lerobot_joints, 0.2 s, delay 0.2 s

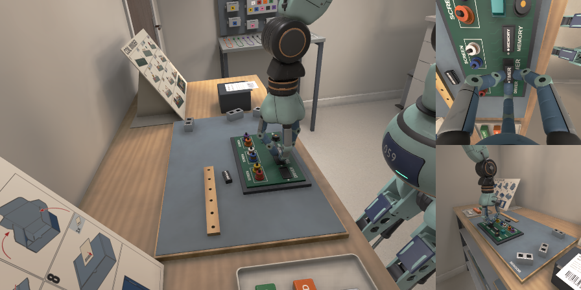R joints -4 21 122 -1 30 -146, 392 28 59, 0 0 -100, -87 49 0, 14, tips 0 -13 146, 14 9 146, -13 8 146. Torso joints 290. Base. Camera 545 551 417, -1 -85 -52, -99 7 -9
{"j1.pos": -4.0, "j2.pos": 20.8, "j3.pos": 122.3, "j4.pos": -1.2, "j5.pos": 29.8, "j6.pos": -145.7, "grip.pos": 10, "thumb_x.pos": 0.0, "thumb_y.pos": -13.4, "thumb_z.pos": 146.2, "index_x.pos": 14.0, "index_y.pos": 8.7, "index_z.pos": 146.4, "middle_x.pos": -12.9, "middle_y.pos": 7.6, "middle_z.pos": 146.0, "t1.pos": 289.8, "forward.pos": 0.0, "left.pos": 0.0, "turn_left.pos": 0.0}

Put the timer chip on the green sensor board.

{"j1.pos": -3.8, "j2.pos": 22.6, "j3.pos": 122.3, "j4.pos": -1.2, "j5.pos": 28.0, "j6.pos": -146.9, "grip.pos": 0, "thumb_x.pos": 0.0, "thumb_y.pos": 0.7, "thumb_z.pos": 138.6, "index_x.pos": -4.3, "index_y.pos": -4.4, "index_z.pos": 134.4, "middle_x.pos": 4.1, "middle_y.pos": -2.4, "middle_z.pos": 135.6, "t1.pos": 289.8, "forward.pos": 0.1, "left.pos": 0.1, "turn_left.pos": 0.0}
